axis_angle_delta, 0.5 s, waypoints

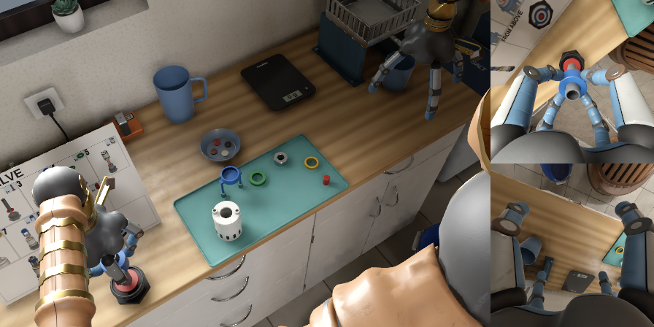R 424 -422 217, 0 0 -100, 64 77 0, 195, tips 0 -110 179, 109 0 179, 0 109 179, -109 0 179. L 637 408 165, -1 -1 -100, -20 -98 1, 50, tips 0 36 178, 35 1 178, 0 -33 178, -35 1 178. Camera 131 458 1050, 43 -39 -81, -72 -69 -5

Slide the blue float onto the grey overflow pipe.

right position: 0.0 0.0 0.0; rotation: 0.99 0.02 0.10 0.1; thumb: 0.0 0.0 0.0; middle: 0.0 0.0 0.0
left position: 0.0 0.1 -7.3; rotation: 0.47 -0.88 -0.04 0.2; gripper: 3.5; thumb: 0.0 -1.5 -0.7; index: -1.8 0.2 -0.8; middle: 0.0 1.9 -0.8; ring: 1.9 0.1 -0.8
